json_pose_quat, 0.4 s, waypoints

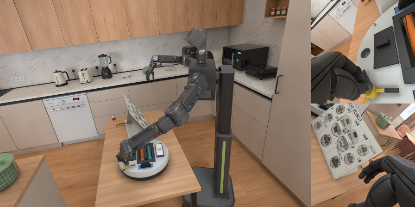R 527 -355 1169, 0 0 -100, 50 86 0, 45, tips 13 10 104, 20 68 105, 6 68 105, -8 34 56, -18 33 50. L 459 521 937, 1 0 -100, -78 63 -1, 0, tips 12 -40 102, 19 -37 104, 4 -39 104, -8 -35 47, -18 -35 43. Base. Camera 24 1245 1661, 26 -87 -41, -96 -24 -11
{"right": {"position": [0.527, -0.355, 1.169], "rotation": [0.002, 0.260, 0.966, 0.001], "gripper": 0.045, "thumb": [0.013, 0.010, 0.104], "index": [0.020, 0.068, 0.105], "middle": [0.006, 0.068, 0.105], "ring": [-0.008, 0.034, 0.056], "little": [-0.018, 0.033, 0.050]}, "left": {"position": [0.459, 0.521, 0.937], "rotation": [0.005, -0.432, 0.902, -0.002], "gripper": 0.000, "thumb": [0.012, -0.040, 0.102], "index": [0.019, -0.037, 0.104], "middle": [0.004, -0.039, 0.104], "ring": [-0.008, -0.035, 0.047], "little": [-0.018, -0.035, 0.043]}, "base": [0.000, 0.000, 0.000]}

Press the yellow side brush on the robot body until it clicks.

{"right": {"position": [0.531, -0.352, 1.168], "rotation": [0.003, 0.257, 0.966, 0.000], "middle": [0.005, 0.068, 0.105], "little": [-0.018, 0.033, 0.049]}, "left": {"position": [0.462, 0.523, 0.950], "rotation": [-0.003, -0.430, 0.903, -0.001], "thumb": [0.014, -0.043, 0.098], "index": [0.019, -0.043, 0.104], "middle": [0.005, -0.045, 0.102], "ring": [-0.008, -0.035, 0.050], "little": [-0.018, -0.034, 0.045]}}
